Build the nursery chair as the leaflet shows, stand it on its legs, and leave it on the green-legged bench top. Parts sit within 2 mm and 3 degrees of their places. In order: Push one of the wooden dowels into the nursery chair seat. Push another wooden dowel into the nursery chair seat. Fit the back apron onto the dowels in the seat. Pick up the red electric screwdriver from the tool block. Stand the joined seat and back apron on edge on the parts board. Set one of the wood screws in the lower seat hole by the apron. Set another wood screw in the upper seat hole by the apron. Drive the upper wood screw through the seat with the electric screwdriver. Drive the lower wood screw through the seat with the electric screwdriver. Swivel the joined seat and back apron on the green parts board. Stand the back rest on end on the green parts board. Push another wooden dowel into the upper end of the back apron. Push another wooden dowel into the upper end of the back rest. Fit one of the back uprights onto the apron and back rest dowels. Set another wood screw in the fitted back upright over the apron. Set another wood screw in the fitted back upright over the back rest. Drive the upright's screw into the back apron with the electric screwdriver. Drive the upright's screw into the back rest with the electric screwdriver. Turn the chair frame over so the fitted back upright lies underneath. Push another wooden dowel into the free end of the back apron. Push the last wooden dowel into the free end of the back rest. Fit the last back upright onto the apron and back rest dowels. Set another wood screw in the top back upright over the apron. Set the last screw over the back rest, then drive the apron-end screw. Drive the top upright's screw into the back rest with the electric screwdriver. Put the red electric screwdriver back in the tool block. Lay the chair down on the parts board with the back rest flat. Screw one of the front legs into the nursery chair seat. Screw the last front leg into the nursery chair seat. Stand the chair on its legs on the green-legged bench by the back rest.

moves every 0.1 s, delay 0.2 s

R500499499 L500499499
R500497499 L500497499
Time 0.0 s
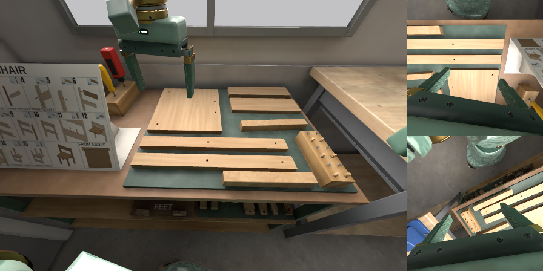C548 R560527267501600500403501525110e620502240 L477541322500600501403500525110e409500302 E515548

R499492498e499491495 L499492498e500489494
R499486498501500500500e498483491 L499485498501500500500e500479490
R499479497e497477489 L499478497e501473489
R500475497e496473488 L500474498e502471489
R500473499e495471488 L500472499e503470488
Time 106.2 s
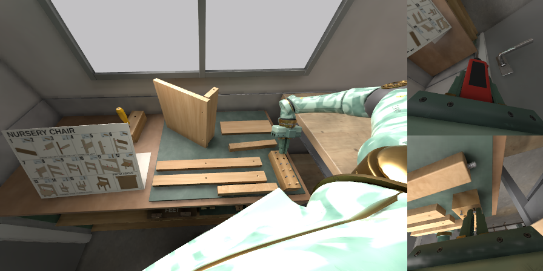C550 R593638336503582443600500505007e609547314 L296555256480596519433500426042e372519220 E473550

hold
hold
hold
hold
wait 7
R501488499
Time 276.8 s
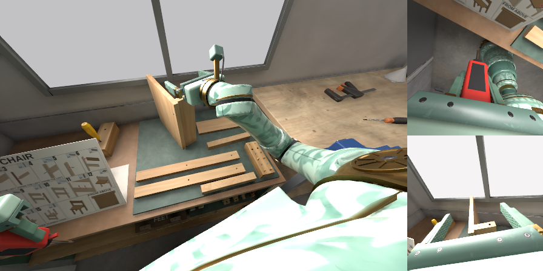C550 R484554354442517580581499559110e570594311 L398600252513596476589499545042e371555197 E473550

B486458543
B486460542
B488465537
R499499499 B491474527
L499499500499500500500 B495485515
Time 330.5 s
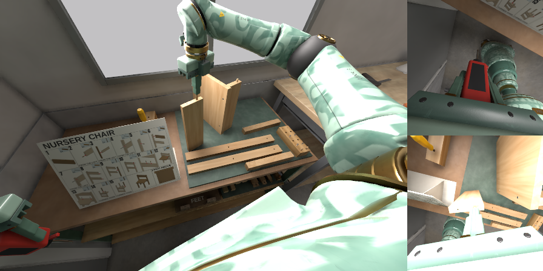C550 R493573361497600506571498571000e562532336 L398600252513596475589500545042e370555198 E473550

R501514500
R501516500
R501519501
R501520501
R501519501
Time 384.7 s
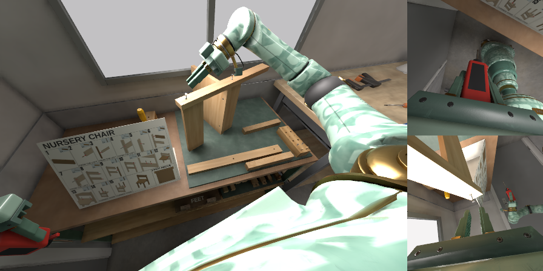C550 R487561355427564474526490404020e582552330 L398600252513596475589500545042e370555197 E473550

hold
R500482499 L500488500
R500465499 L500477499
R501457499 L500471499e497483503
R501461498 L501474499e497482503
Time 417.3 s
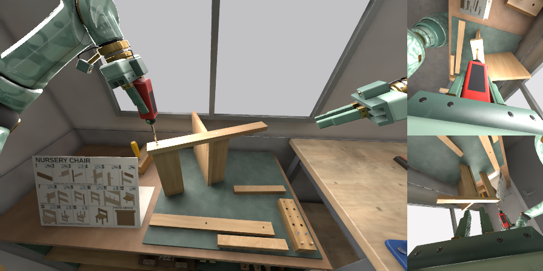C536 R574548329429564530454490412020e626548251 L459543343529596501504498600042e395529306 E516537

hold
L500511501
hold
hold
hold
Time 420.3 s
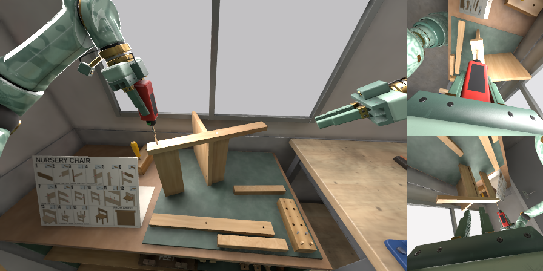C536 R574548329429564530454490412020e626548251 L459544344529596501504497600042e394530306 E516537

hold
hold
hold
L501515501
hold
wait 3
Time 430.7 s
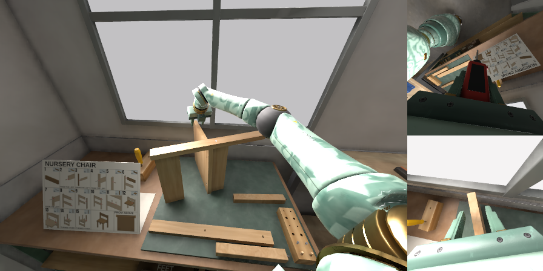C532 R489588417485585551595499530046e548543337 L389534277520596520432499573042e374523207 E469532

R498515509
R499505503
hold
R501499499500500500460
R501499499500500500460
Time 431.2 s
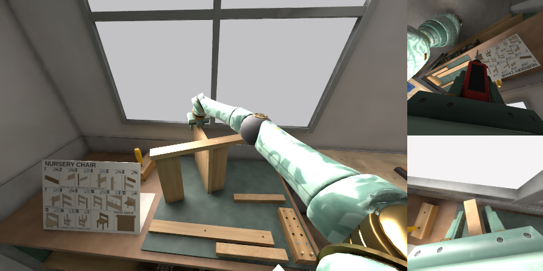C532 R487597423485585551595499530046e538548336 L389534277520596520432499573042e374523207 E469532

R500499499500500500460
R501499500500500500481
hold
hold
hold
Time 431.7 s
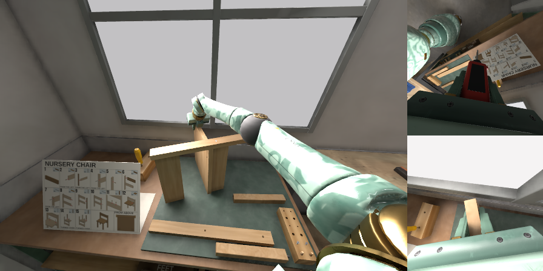C532 R487597423485585551595499530020e538548336 L389534277520596520432499573042e374523207 E469532

hold
R504490487497500499500
R508481473495500499500
R512473459491500498500
R513471452488499497500
R513473450487499497500
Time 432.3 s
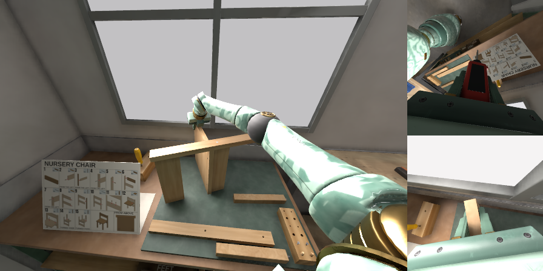C532 R489595418485585550596499530020e546547336 L389534277520596520432499573042e374523206 E469532

R514473450487499497500
R516477449487499497500
R516480449487499497500
R515483448487499497500
R515489448488499497500
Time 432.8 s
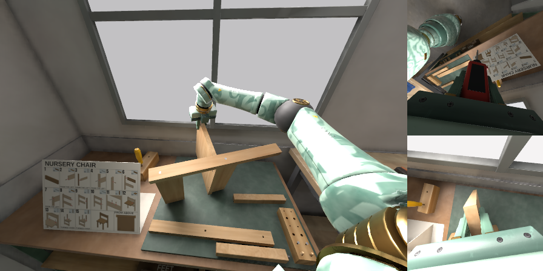C532 R496582396490592538596498529020e563537336 L389534277520596520432499573042e374523207 E469532

R516490448488499497500
R517492447487499497500
R517496447486500496500
R516499447486500496500
R516503447487500496500
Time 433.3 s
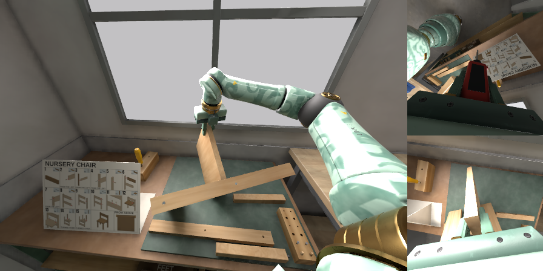C532 R503575370493597525595499530020e575533333 L389534277520596520432499573042e374523207 E469532

R516505448487500496500
R517506449486500496500
R515503454487501496500
R506489476493503498500
R496474501498506499500
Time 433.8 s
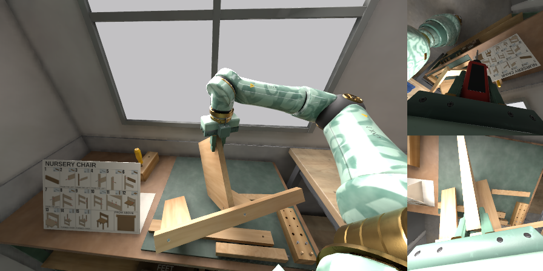C532 R512576345498600509595499530020e584533330 L389534277520596520432499573042e374523207 E469532

R484470526505511502500
R476479541514515507500
R474491548517517508500
R479497547516516502500
R483499537511512498500
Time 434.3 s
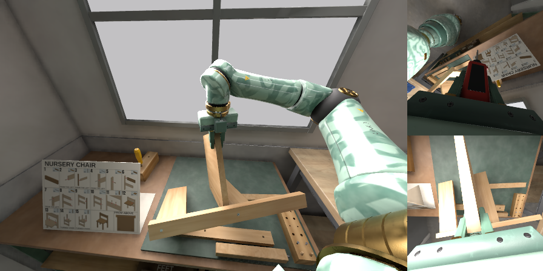C532 R509571347501599510599498515020e579530331 L389534277520596520431499573042e374523207 E469532

R485498527509509500500
R488494515506504504500
R495492507505502503500
hold
hold
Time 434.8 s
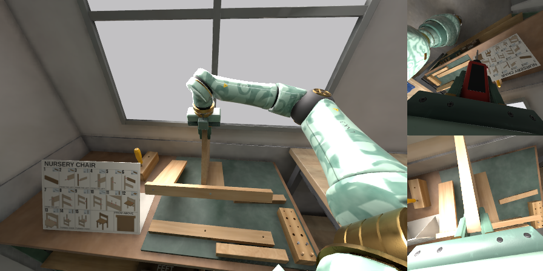C532 R500575365503596527600499492020e569531334 L389534277520596520432499573042e374523207 E469532

R499489500
hold
R500491499
hold
hold
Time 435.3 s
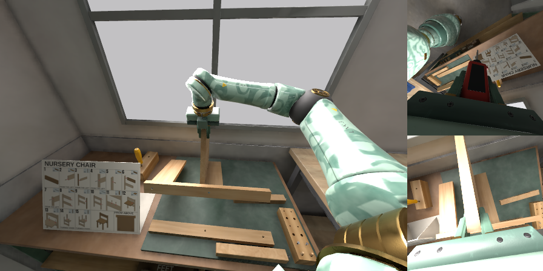C532 R500575366503596528600499492020e568531334 L389534277520596520432499573042e374523207 E469532

hold
hold
hold
hold
hold
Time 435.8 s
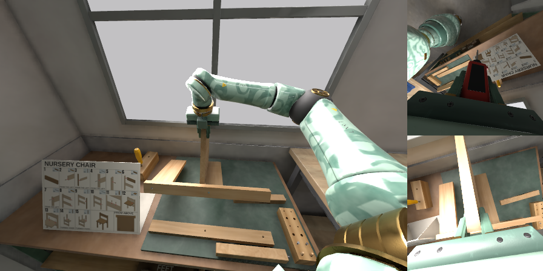C532 R499575366504596528600499492020e568531334 L389534277520596520432499573042e374523207 E469532

R500493497
R500502491
R499513483
R498518473
R497517465499499500500
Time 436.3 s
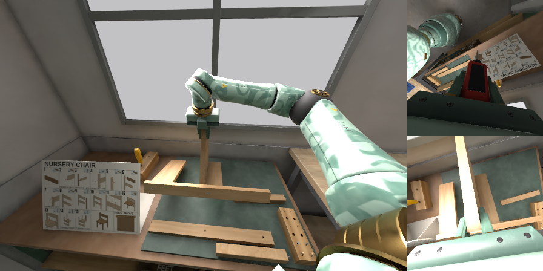C532 R499576365503596529600499491020e569532334 L389534277520596520432499573042e374523207 E469532

R497516460496499501500
R497519457491499502500
R497523458484499502500
R496525463482499502500
R498524477483499502500
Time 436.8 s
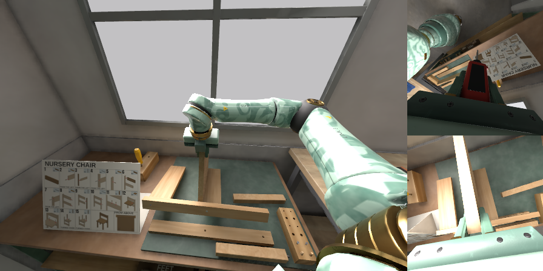C532 R498588350503596529600500491020e569538335 L389534277520596520432499573042e374523207 E469532

R500523491485499502500
R501523495486500503500
R501520490487500502500
R501511490
R501502493494500501500
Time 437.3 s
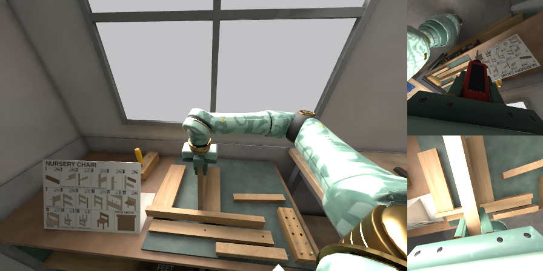C532 R497600339500600509600500491020e569547336 L389534277520596520432499573042e374523207 E469532

hold
hold
hold
R500501498497500501524
hold
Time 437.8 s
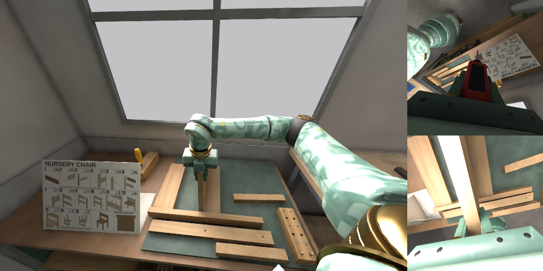C532 R497604336500600503600500492020e569549335 L389534277520596520432499573042e374523207 E469532

hold
hold
R501499500
R501491499
R501479499
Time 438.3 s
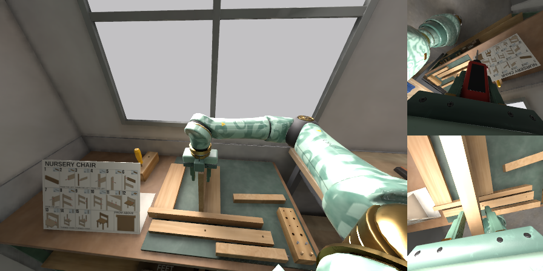C532 R497604336500600501600500492044e570550335 L389534277520596520432499573042e374523207 E469532

R501470499
R500467499
R500469499
R500473499
R501481499
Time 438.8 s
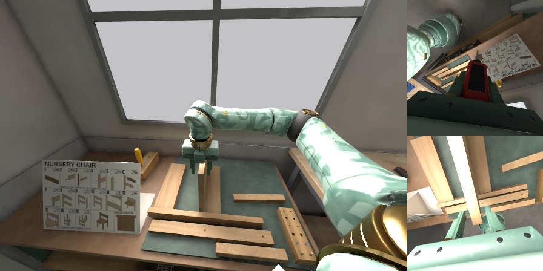C532 R497593336500600501600501492044e570544335 L389534277520596520432499573042e374523207 E469532

R501490499
hold
R500499500
hold
hold
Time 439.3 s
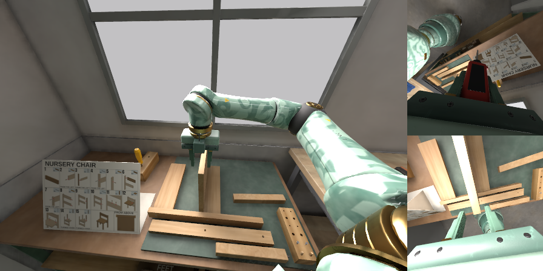C532 R497585336500600500600500492044e569540335 L389534277520596520432499573042e374523207 E469532

R502500513503500500503
R504500529507500499500
R505500542510500499500
R506500547512500499500
R506500550513501499500
R506500550513501499500
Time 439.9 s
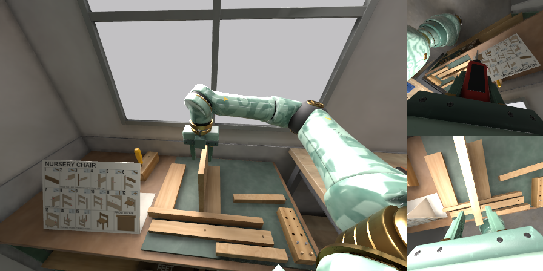C532 R498586347501600508600500492047e569538335 L389534277520596520432499573042e374523207 E469532

R506499551513500499500
R506499551513500499500
R506499551514500499500
R505500549513500499500
R505499542511500499500
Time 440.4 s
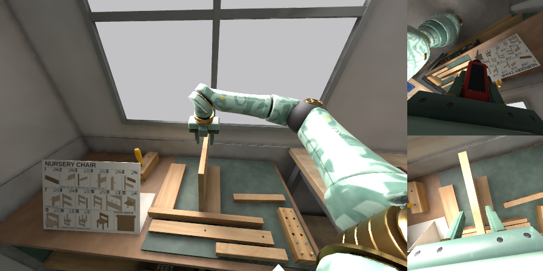C532 R500586373503595530600500491047e568538335 L389534277520596520432499573042e374523207 E469532

R504499533509500499500
R502499520507500500500
R501499510
hold
hold
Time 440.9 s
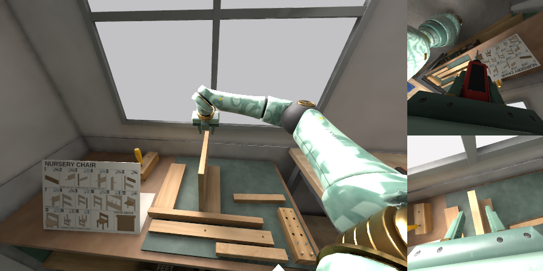C532 R502586393504589545600500491047e566539336 L389534277520596520432499573042e374523207 E469532

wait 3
R500499499
hold
hold
R501510504
R501521510
R502527514
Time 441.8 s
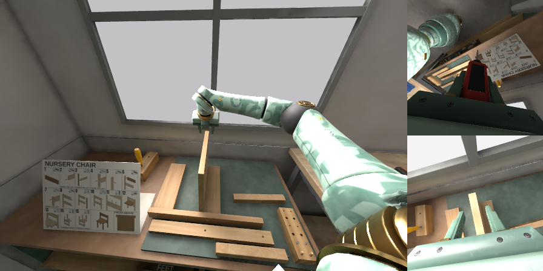C532 R502586394504588547600500491047e566539336 L389534277520596520432499573042e374523207 E469532

R502527515501499500500
R502527514
R502525512
R501515507500500500500
R501505503
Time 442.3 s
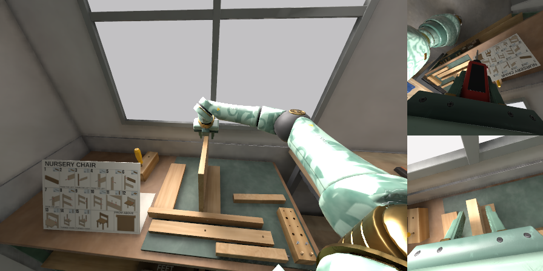C532 R503599400504588547600500492047e563546337 L389534277520596520432499573042e374523207 E469532

hold
R501499499500500500460
R500499499500500500460
R500499499500500500471
hold
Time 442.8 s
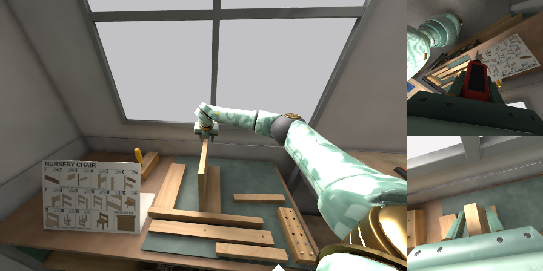C532 R503603402504588547600500492029e561549337 L389534277520596520432499573042e374523207 E469532

hold
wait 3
R499485489496500500500
R498471478492500501500
R496459467487500501500
R496455461485500502500
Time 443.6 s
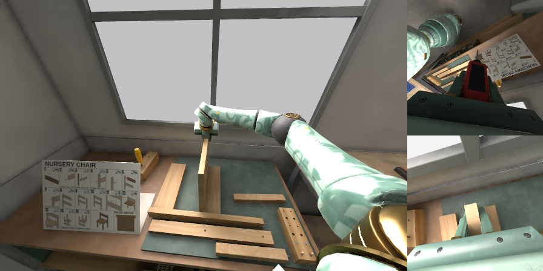C532 R503602401504589546600500492020e562548336 L389534277520596520432499573042e374523207 E469532

R496456456484500502500
R496453453484500502500
R496457450485500502500
R495464447485500503500
R495472445486500503500
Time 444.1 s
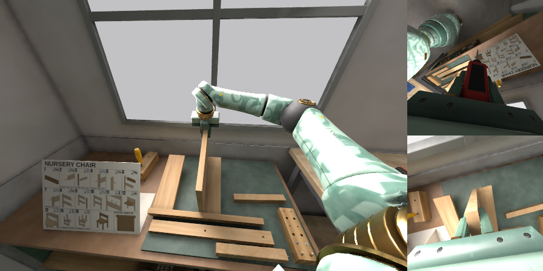C532 R501584382503596528600499492020e565537335 L389534277520596520432499573042e374523207 E469532

R495474445486500501500
R495473447486499502500
R496468451487499502500
R498455466491499502500
R501453481494497503500
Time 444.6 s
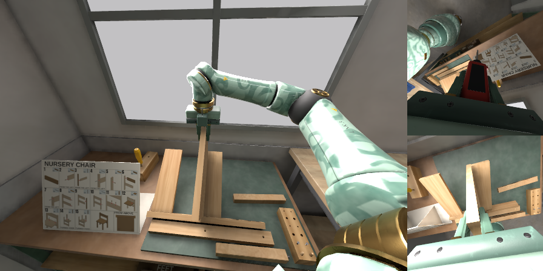C532 R499573356502600509600499492020e568531334 L389534277520596520432499573042e374523207 E469532

R507451489496489504500
R514461492498482506500
R519471493499478504500
R520481494498477503500
R518483496498476503500
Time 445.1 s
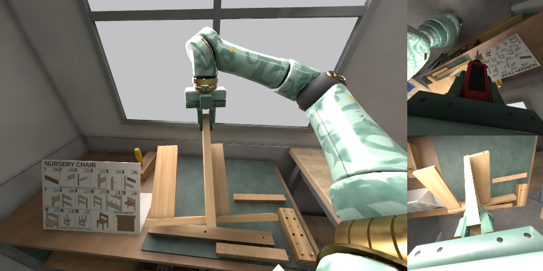C532 R502555347503600502600497509020e569520331 L389534277520596520432499573042e374523207 E469532

R515483498498476503500
R511484498498477503500
R509485498498477502500
R505488498498476502500
R502490498498476502500
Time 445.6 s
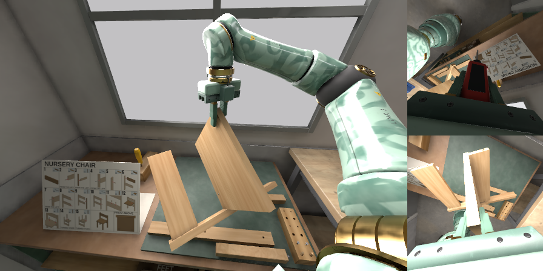C532 R511550347502600502585498553020e577517328 L389534277520596520432499573042e374523207 E469532

R501491498499476501500
R501491497499477501500
R500492497499477500500
R500493497498477500500
R500492497499476500500
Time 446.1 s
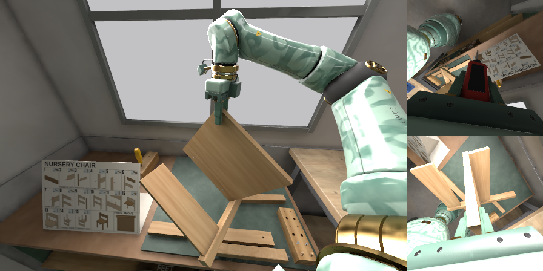C532 R512549347500600502551499586020e579515326 L389534277520596520432499573042e374523207 E469532

R500492497499476500500
R500492497499477500500
R501492497499477499500
R501492497499476499500
R500492498500476499500
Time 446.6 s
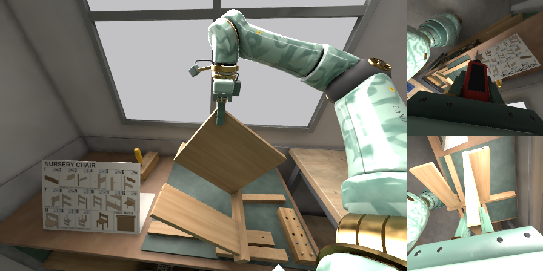C532 R512549347499600501506499600020e579514326 L389534277520596520432499573042e374523207 E469532

R500492498500476500500
R500492497500477500500
R501493497499477499500
R501493497500477499500
R501493494500476499500
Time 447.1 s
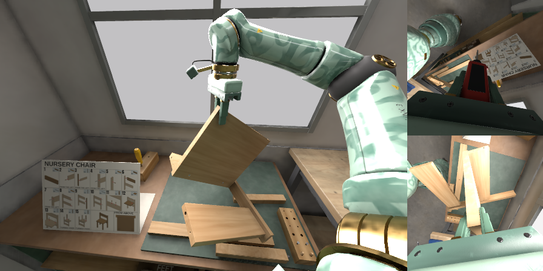C532 R512549347499600501460499592020e580513325 L389534277520596520432499573042e374523207 E469532

R500493491501476499500
R501495483500477499500
R502498475500477498500
R503500467500476498500
R504500463500476498500
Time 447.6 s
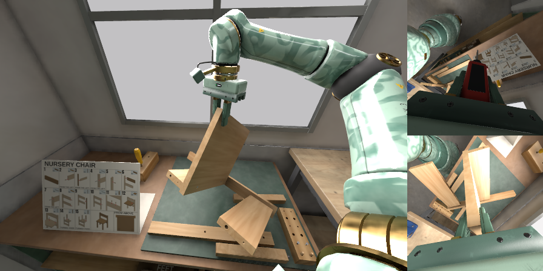C532 R512550344499600501423499564020e581512324 L389534277520596520432499573042e374523207 E469532

R506500459500476498500
R506500458500477498500
R506499463501481497500
R505497472501486497500
R503496484501492498500
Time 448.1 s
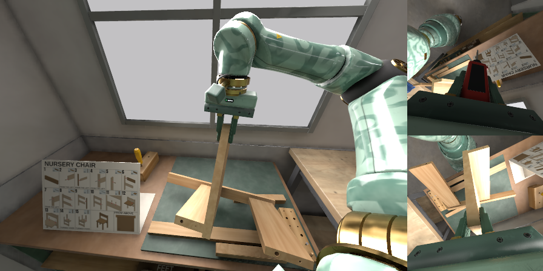C532 R514553325497600499403498522020e586515323 L389534277520596520432499573042e374523207 E469532

R501494492
R500493497502500499500
hold
hold
hold
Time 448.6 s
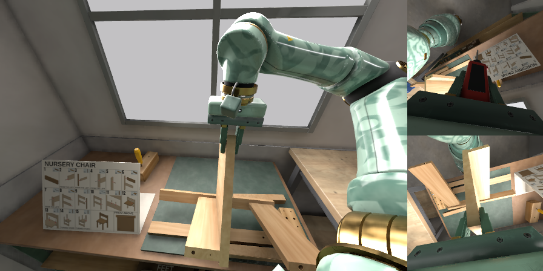C532 R515555318498600499400498508020e587515322 L389534277520596520432499573042e374523207 E469532

hold
hold
hold
hold
hold
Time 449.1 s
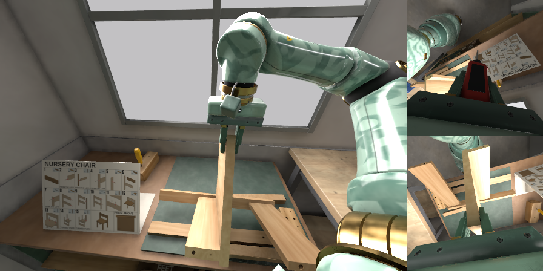C532 R515555318498600499400498508020e587515322 L389534277520596520432499573042e374523207 E469532

hold
hold
hold
hold
hold
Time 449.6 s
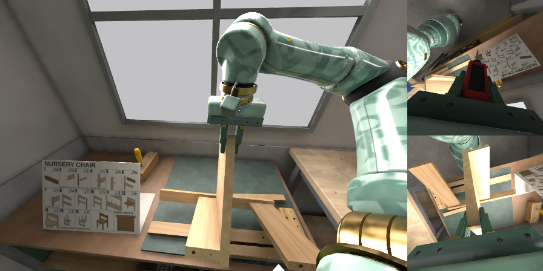C532 R515555318498600499400499508020e587515322 L389534277520596520432499573042e374523207 E469532

hold
hold
hold
hold
hold
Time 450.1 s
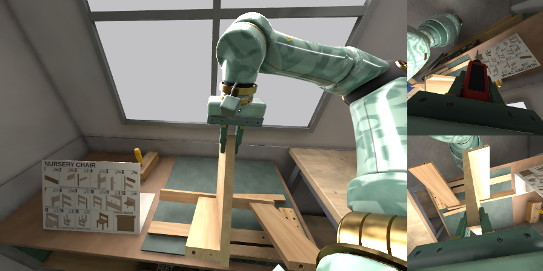C532 R515555318498600499400499508020e587515322 L389534277520596520432499573042e374523207 E469532

hold
hold
hold
hold
hold
